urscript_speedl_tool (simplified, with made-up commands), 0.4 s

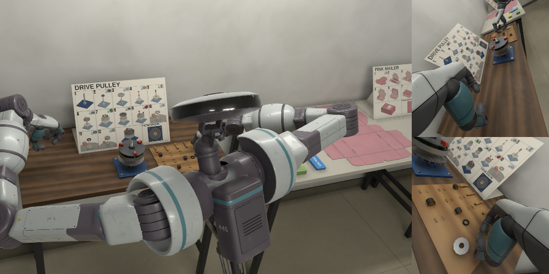R 161 1318 1675, -5 100 -4, -81 -1 59, 6, tips 24 38 134, 27 74 136, 9 54 93. L -460 1174 1435, 1 100 0, -62 0 -78, 17, tips 25 -32 134, 26 -84 135, 9 -55 93. Camera 1326, 8 59 81, 99 -13 0

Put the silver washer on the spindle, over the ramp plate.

right: speedl(in_tool([0.003, -0.002, -0.020, 0.00, 0.00, 0.00]), a=5)
right: rq_move(249)
right: set_thumb([0.000, -0.001, -0.002])
right: set_index([-0.001, 0.003, -0.002])
right: set_middle([0.000, 0.000, -0.013])
left: speedl(in_tool([0.000, 0.000, 0.000, 0.00, 0.00, 0.00]), a=5)
left: rq_move(218)
left: set_thumb([0.000, 0.000, 0.000])
left: set_index([0.000, 0.000, 0.000])
left: set_middle([0.000, 0.000, 0.000])
